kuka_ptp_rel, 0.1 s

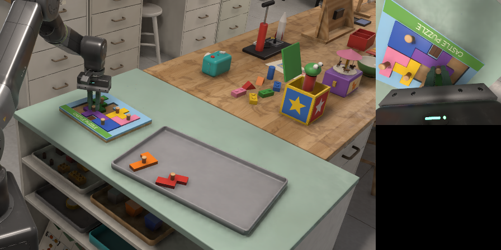R joints -50 65 57 0 58 -4, 529 454 44, -1 0 -100, -81 59 0, 14. Torso joints 476. Base. Camera -29 -978 919, 48 71 -52, 86 -50 11

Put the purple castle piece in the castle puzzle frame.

GRIP(32.8)
